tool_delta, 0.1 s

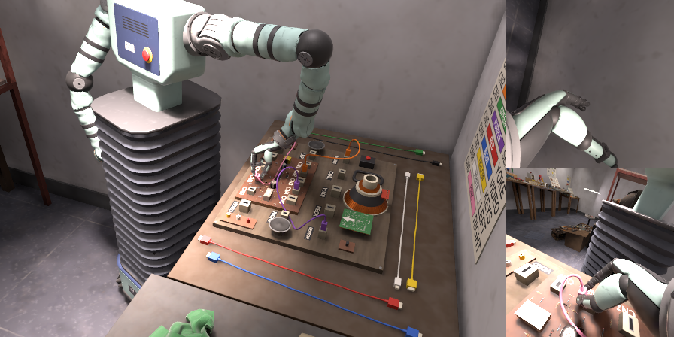R 48 751 1067, -13 89 -43, -93 3 35, 4, tips 14 27 105, 13 50 107, 6 38 54. L -459 902 1574, 64 -34 69, 26 -74 -62, 81, tips 13 10 103, 18 -89 104, 3 -90 105. Base. Camera 1613, 2 56 82, 100 -4 0

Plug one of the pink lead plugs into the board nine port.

R496500496501487500496t501508498i501491498m500500500 L500500500t500500500i500500500m500500500 B500500500
